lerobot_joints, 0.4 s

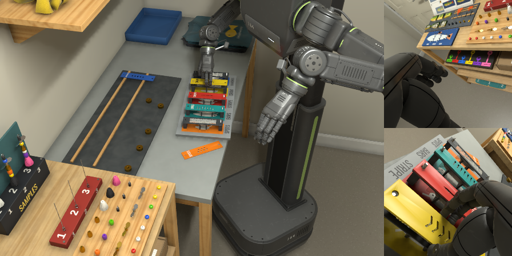R joints -61 35 13 130 63 -43 -58, 178 -254 888, 2 0 -100, 59 80 1, 33, tips 13 14 105, 20 60 105, 5 60 106, -8 35 47, -19 35 43. L joints 117 104 -102 136 -109 77 -137, 380 390 1207, 0 0 -100, -99 -17 0, 81, tips 13 10 103, 18 -89 104, 3 -90 105, -11 -90 102, -24 -88 86. Torso joints 873. Base. Camera 958 1016 1963, -35 -65 -67, -87 49 -2
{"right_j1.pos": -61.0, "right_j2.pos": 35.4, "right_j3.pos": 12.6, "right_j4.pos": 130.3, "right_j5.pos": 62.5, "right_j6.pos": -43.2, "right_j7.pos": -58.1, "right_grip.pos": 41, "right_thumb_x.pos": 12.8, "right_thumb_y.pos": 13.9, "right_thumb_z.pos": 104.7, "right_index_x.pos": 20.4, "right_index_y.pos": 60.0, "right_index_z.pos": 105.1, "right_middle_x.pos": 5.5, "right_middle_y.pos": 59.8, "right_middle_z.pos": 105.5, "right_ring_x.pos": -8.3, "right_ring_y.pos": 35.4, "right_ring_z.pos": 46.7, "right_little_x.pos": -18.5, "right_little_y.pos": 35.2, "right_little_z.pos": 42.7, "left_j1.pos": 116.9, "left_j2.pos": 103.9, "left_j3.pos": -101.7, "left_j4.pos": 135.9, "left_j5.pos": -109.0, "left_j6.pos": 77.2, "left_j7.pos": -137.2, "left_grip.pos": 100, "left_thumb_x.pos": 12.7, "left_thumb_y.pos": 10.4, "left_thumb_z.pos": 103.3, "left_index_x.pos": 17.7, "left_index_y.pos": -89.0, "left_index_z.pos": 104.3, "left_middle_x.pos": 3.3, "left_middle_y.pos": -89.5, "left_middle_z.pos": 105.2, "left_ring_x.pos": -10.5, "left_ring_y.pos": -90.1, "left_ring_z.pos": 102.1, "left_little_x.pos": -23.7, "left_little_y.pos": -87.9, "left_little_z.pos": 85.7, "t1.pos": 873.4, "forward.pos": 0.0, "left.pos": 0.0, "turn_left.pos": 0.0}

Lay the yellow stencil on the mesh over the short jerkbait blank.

{"right_j1.pos": -59.7, "right_j2.pos": 35.2, "right_j3.pos": 10.9, "right_j4.pos": 128.2, "right_j5.pos": 62.2, "right_j6.pos": -42.3, "right_j7.pos": -58.9, "right_grip.pos": 23, "right_thumb_x.pos": 13.7, "right_thumb_y.pos": 26.6, "right_thumb_z.pos": 102.6, "right_index_x.pos": 19.5, "right_index_y.pos": 54.5, "right_index_z.pos": 104.1, "right_middle_x.pos": 5.2, "right_middle_y.pos": 52.6, "right_middle_z.pos": 103.4, "right_ring_x.pos": -8.4, "right_ring_y.pos": 35.1, "right_ring_z.pos": 47.0, "right_little_x.pos": -18.2, "right_little_y.pos": 35.2, "right_little_z.pos": 42.7, "left_j1.pos": 116.9, "left_j2.pos": 103.9, "left_j3.pos": -101.7, "left_j4.pos": 135.9, "left_j5.pos": -109.0, "left_j6.pos": 77.2, "left_j7.pos": -137.2, "left_grip.pos": 100, "left_thumb_x.pos": 12.7, "left_thumb_y.pos": 10.4, "left_thumb_z.pos": 103.3, "left_index_x.pos": 17.7, "left_index_y.pos": -89.0, "left_index_z.pos": 104.3, "left_middle_x.pos": 3.3, "left_middle_y.pos": -89.5, "left_middle_z.pos": 105.2, "left_ring_x.pos": -10.5, "left_ring_y.pos": -90.1, "left_ring_z.pos": 102.1, "left_little_x.pos": -23.7, "left_little_y.pos": -87.9, "left_little_z.pos": 85.7, "t1.pos": 873.4, "forward.pos": 0.1, "left.pos": 0.3, "turn_left.pos": 0.0}
